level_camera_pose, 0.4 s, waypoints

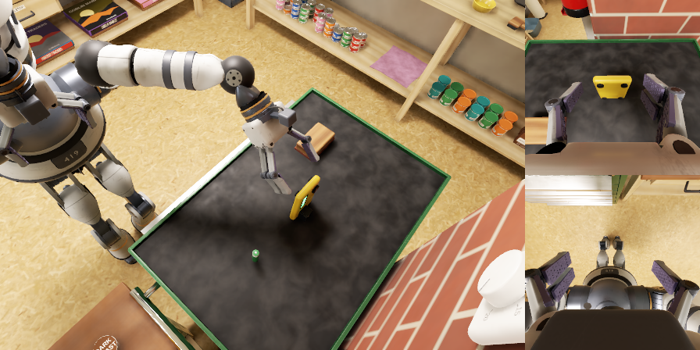R -359 514 357, 0 100 0, -66 0 -75, 120. L 104 579 341, 57 65 -51, -66 0 -75, 94. Camera 720, 4 87 50, 100 -5 0
R410629339500600500434500425120 L526645335557565449434500425094

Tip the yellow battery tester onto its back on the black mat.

L532651331558564449434500425094
